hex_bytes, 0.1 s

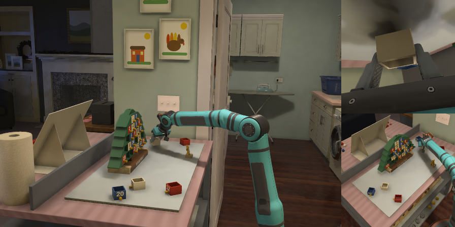R -88 574 2055, -39 74 54, -81 -1 -58, 50. Base. Camera 638, 0 19 98, 100 -2 0

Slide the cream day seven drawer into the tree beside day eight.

8677F175990E802932992800800800
